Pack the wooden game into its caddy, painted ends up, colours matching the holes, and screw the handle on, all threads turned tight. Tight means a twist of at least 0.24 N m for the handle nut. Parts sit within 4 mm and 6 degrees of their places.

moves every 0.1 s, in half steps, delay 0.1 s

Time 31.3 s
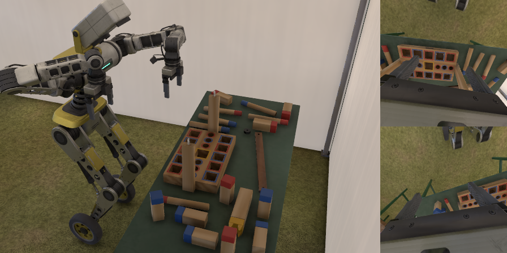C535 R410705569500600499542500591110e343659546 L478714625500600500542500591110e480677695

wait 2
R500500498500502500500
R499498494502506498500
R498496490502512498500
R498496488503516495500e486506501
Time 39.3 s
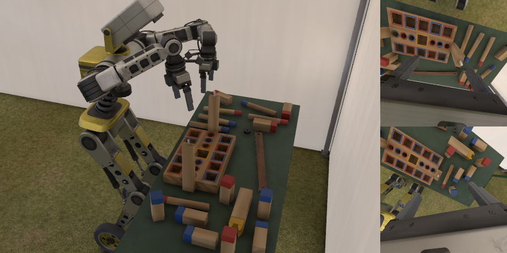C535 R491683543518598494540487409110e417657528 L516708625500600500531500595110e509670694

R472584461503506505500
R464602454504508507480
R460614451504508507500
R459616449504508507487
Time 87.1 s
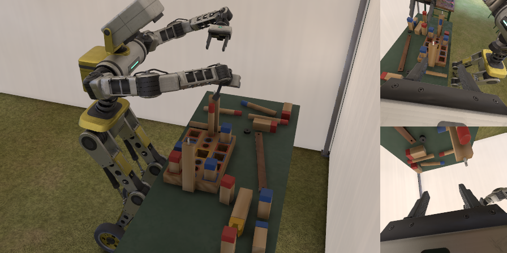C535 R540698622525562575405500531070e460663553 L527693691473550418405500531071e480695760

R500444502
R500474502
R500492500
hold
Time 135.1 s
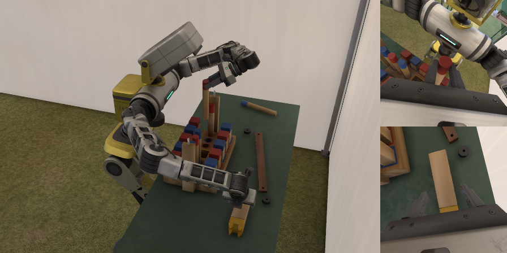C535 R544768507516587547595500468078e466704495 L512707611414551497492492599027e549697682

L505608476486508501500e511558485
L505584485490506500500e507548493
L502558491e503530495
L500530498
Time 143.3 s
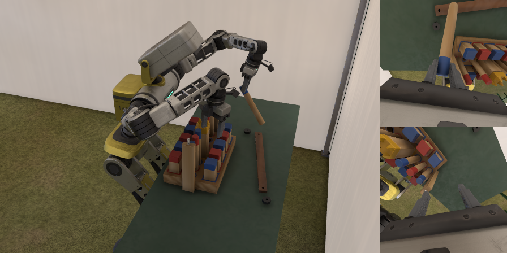C535 R517705532505600498578495437068e456677501 L556723645471596498461486409027e537686706

R520456394472440453500e437540472 L425420429519496533500e511436414
R514464418476454464500e451534479 L415424433521496535500e506448417
R509476443481468475500 L407434435521496535500e500454420
R506488470487484488500 L404456440521496533500e496464431
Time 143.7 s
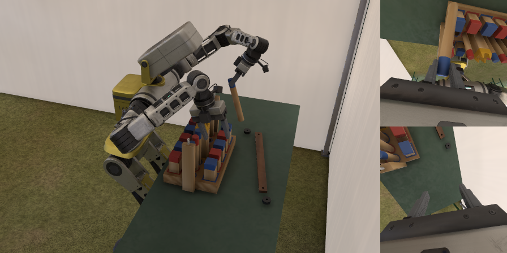C535 R520697513535593489588463472071e444684496 L538706629447584512467492406027e538674688

L406480447520496531500e501482443
R502498500500500500500 L427520462517498523500e509502462
L450556475509498516500e514518479
R500500502 L466584484506498511500
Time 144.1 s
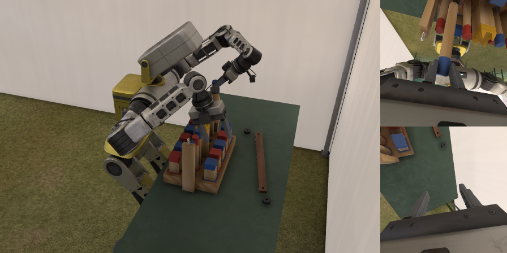C535 R520696511537592488588461474071e444685496 L521709620433571521469499405027e540673678

L475594489504500507500
L484580493503500504500
L493556497500500502500
L498530500
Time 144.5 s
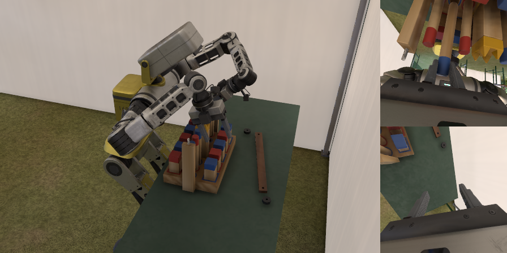C535 R521696512537592488588461474071e444685496 L518725618430568523469500405027e543679677

hold
hold
hold
L502506500
L504512501500500502500
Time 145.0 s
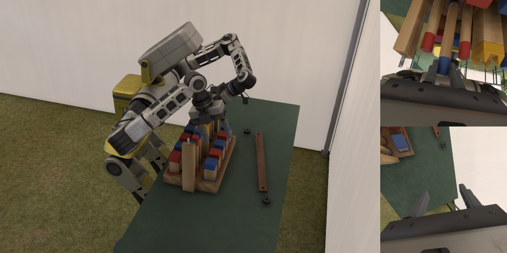C535 R520696512537592488588461474071e444685496 L517728618430568522469500405027e544681677

L502518502
L500524500
L500532500
L500540500
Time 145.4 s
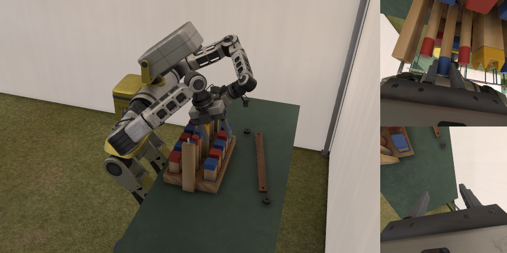C535 R520696512537592488588461474071e444685496 L518733618430568522469499405027e545684676

L500538500
L500528500500500500510
L500514500500500500508
hold
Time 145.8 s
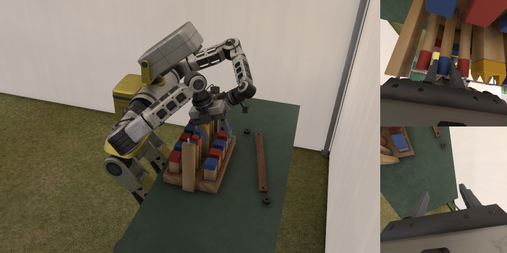C535 R520696512537592488588461474071e444685496 L518739619430567523469500405034e547687676

hold
L500496500
L500472500e492478500
L502448500e488470502
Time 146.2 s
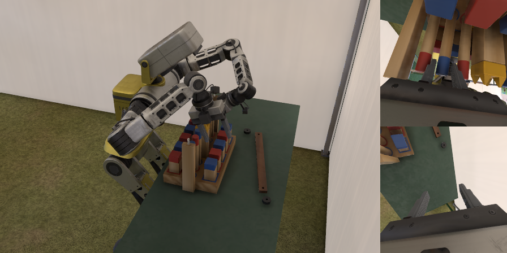C535 R520696512537592488588461474071e444685496 L518740619430567523469500405035e547687676

L511446496493504497500
L524460489485512495503
L551500480473524487500
L573542469462536481512
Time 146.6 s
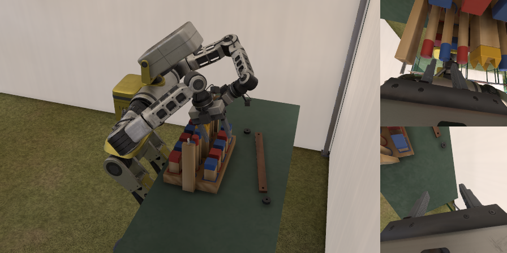C535 R520696512537592488588461474071e444685496 L522729617434572521463493407038e545683675

L591572463455548478500
L598586460454554475509e515540473
L602592457455558470500e513538471
L602592457459560469500e511540471
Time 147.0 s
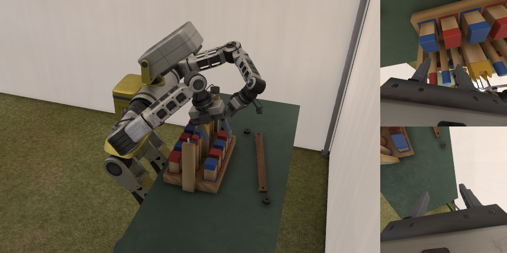C535 R521696512537592488588461474071e444684496 L539743610451586516434476429058e548689671

L600594460465560468500
L598596460469560467500
R500500500 L594594461475560468500
L589590464479556467500
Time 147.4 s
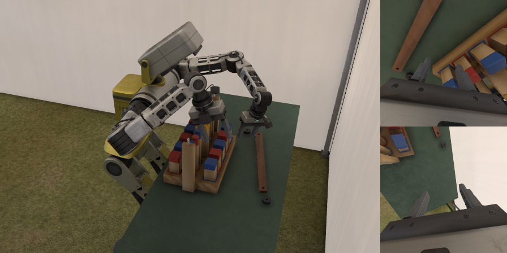C535 R520696512537592488588461474071e444685496 L564766600481598506404483478058e550702662

L570572472486546472500
L549548480492532481500
L526524489496516489500
hold
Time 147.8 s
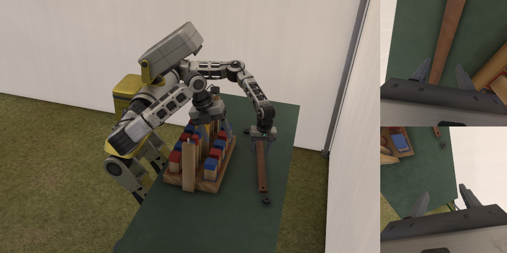C535 R520696512537592488588461474071e444685496 L577779595498600501400498508058e550708659

L500502500
hold
hold
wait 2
L498500502
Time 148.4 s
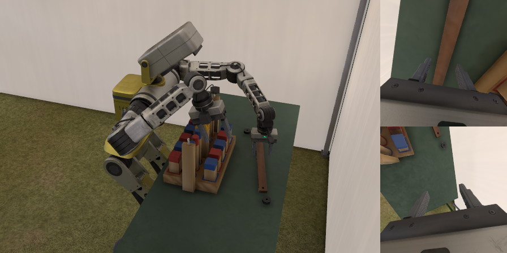C535 R520696512537592488588461474071e444685496 L578780594500600500400500510058e550708659

hold
L500500500
hold
hold
L500514500
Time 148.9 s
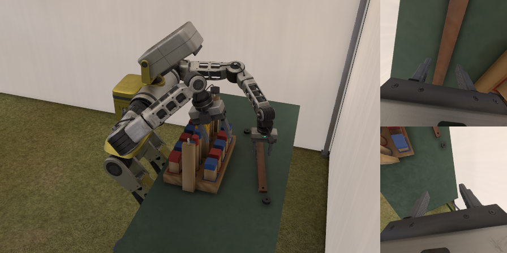C535 R520696512537592488588461474071e444685496 L578780595500600500400500509058e550708659

L500526500498502500500
L500534500
L500534502500500500500
L498530500
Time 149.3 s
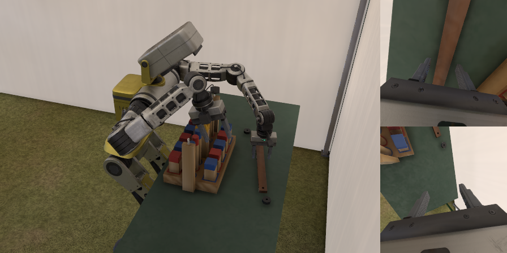C535 R520696512537592488588461474071e444685496 L578786595500600499401500510058e550711659

L500520500500500500463
L500510500
hold
hold
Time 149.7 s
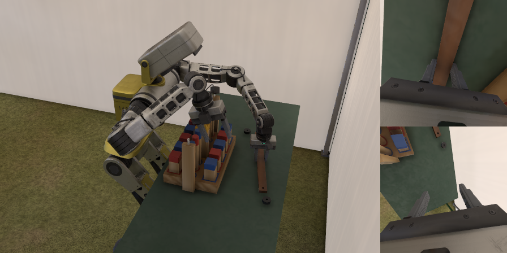C535 R520696512537592488588461474071e444685496 L578789595500600500401500510033e550713658

L500496500
L496476499
L487448498
L465422499500504500500
L439408500500506500500e498434523
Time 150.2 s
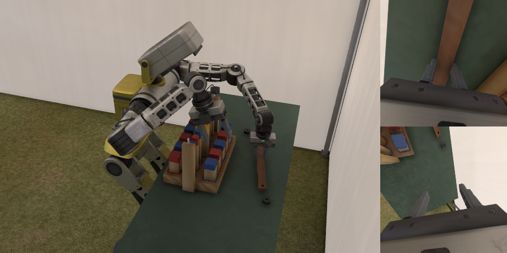C535 R521696512537592488588461474071e444685496 L576784595500600500401500510033e550710659

L424402499500506500500
L418404498500506502500
L416406498500508502500
L416406498500508502500
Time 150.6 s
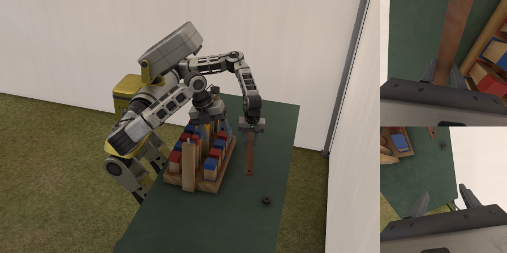C535 R520696512537592488588461474071e444685496 L561763594500600499401500515033e549696665

L418404498500508500500
L418404498500508500500
L416404496500508502500
L416406496502508502500
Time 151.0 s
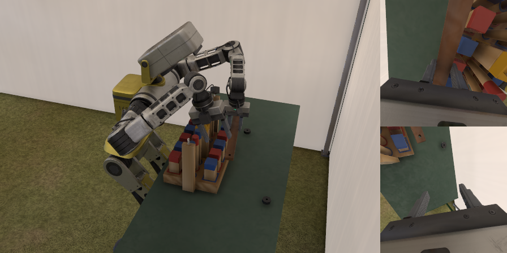C535 R521696512537592488588461474071e444685496 L543742594500600499402501521033e546684666

L414408497500508500500e469442486
L412414497500508500500e465444487
L412432499500508502500e468456484
L420456498500506502500e476468482
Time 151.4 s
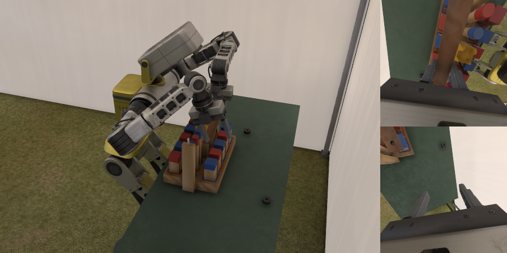C535 R520696512537592488588461474071e444685496 L524722593501600500404501527033e539672664

L442490497500504500500e487482484
L467514498
L485516499500502502500
hold
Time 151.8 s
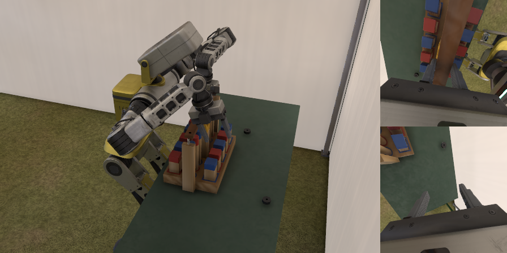C535 R520696512537592488588461474071e444684496 L510718593500600500405500530033e536668660

hold
hold
L502502502498500500500
L502506502
L502512500
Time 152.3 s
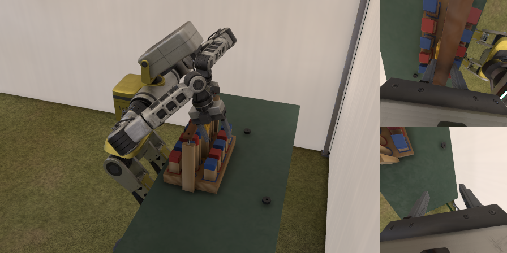C535 R520696512537592488588461474071e444685496 L510719593499600499405500531033e536668661

L500516500
L500524500
L500530500
L500528500
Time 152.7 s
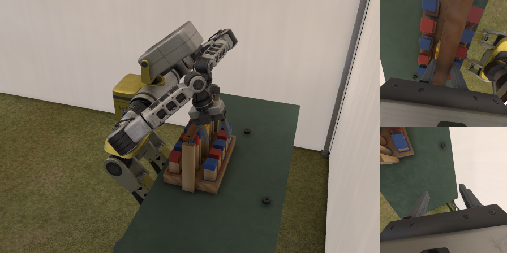C535 R520696512537592488588461474071e444685496 L510724593500600499405500531033e537670660

L500520500
L500510500
hold
L500500500498500500500
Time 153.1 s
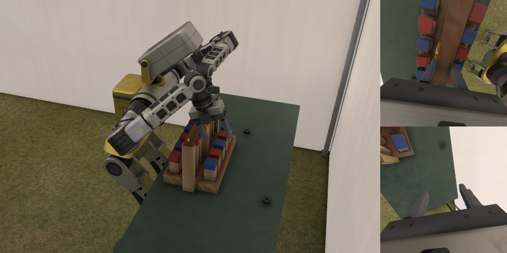C535 R520696512537592488588461474071e444684496 L510728593500600500405500531033e538671660

hold
L500500500498500500512
hold
hold
hold
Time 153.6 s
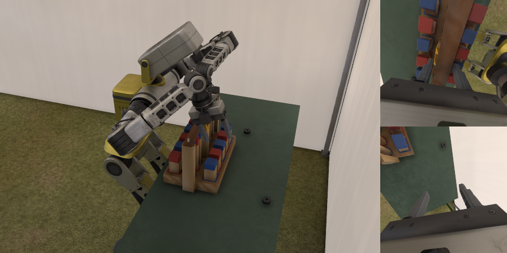C535 R520696512537592488588461474071e444685496 L510728593500600499405500531045e538671660

L500496500
L503476504
L510456508
L530458527500496500500
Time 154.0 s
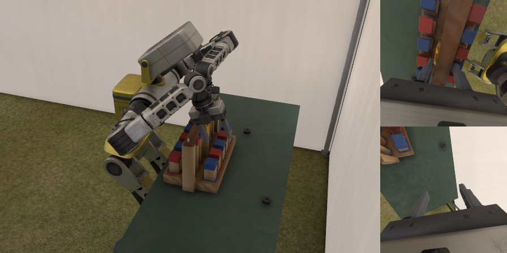C535 R521696512537592488588461474071e444685496 L510726593500600499405500531045e538671661

L553470549500492500504
L571480569500490500500e509510584
L584490581502488500506e507518595
L588506584502488500500e506530593
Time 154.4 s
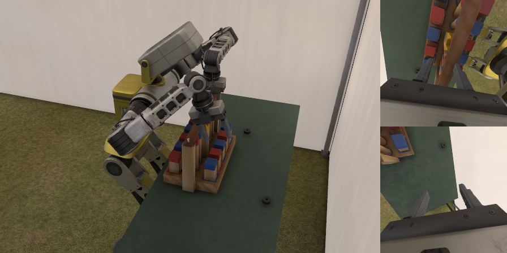C535 R520696512537592488588461474071e444685496 L523718606500600498403500525055e539672679

L586524583502488500503
L576552574502490500500
L566578562502492500500
L558592554500492500500
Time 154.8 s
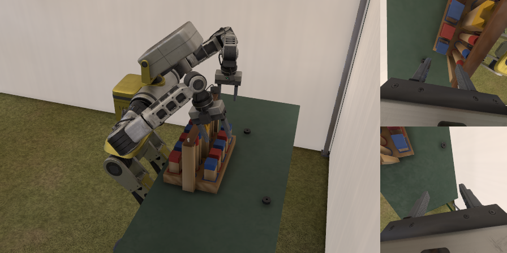C535 R520696512537592488588461474071e444685496 L539724621499600499402500517058e540680693

L553598551500492500500
L553602549502492498500e495548546
L553602549502492498500
L551600549500492500500
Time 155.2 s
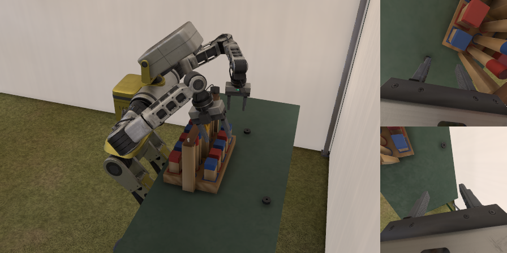C535 R520696512537592488588461474071e444685496 L552746633500600500401500511058e540693705

L551600549500492500500
L550598547500494498500
L547590544500494498500
L535570534e497520507
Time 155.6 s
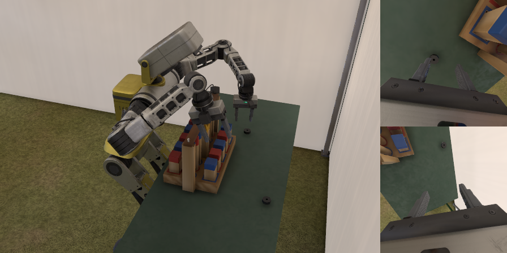C535 R520696512537592488588461474071e444685496 L563768644500600500400500506058e539704711

L525548524500496500500e499514504
L513524512e500506500
Le500502500
hold
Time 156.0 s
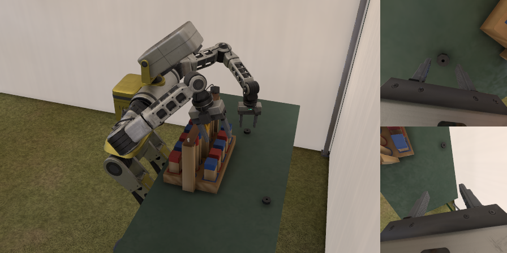C535 R520696512537592488588461474071e444685496 L569780650499600499400499502058e538707713

hold
L500512500502500500500
L500524500
L500532500
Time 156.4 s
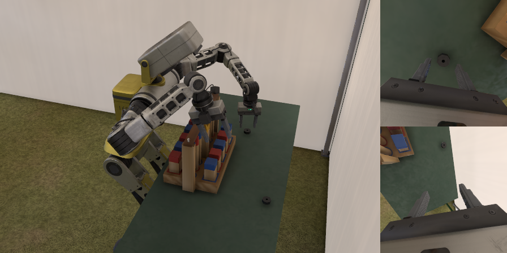C535 R520696512537592488588461474071e444684496 L569781650500600500400500503058e539708712

L502534502500498498500
L500528500
L500518500500500500463
L500510500
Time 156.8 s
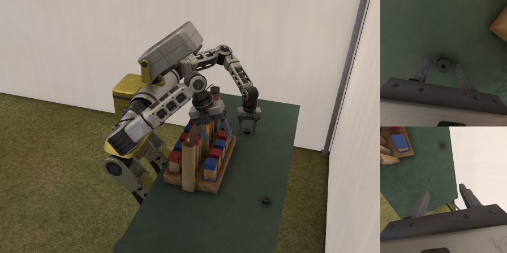C535 R521696512537592488588461474071e444684496 L569788650500600500400500502058e539710712

hold
hold
R502504502500498500500 L500496500
R515524505499496504500 L498476498500496500500
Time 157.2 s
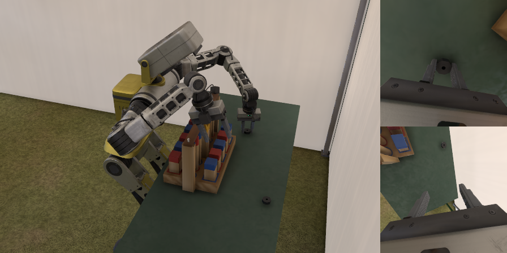C535 R520696512537592488588461474071e444684496 L569789650500600500400500502032e539711711

R533550510500492508497 L496450499500490500500
R550578514498486511500 L485434497500470500500
R561598518498482513500 L472424493500448500500
R567606521499480515500 L463416489500430500500e488466513
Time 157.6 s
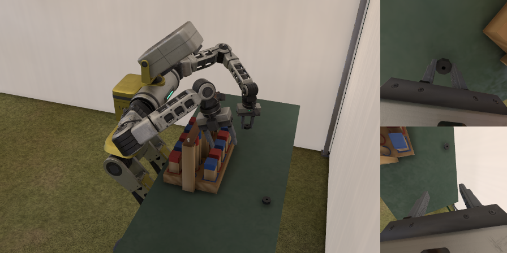C535 R527707514532594489592466480071e449686496 L567779649500600500400500490032e538708713

R570608523499480516500 L457410488498420502500e489460506
R570608523499480516500 L455408491500416502500
R571608520501480514490e580514521 L455410491500414500500
R571608520501480514500e581518527 L455410489500414500500
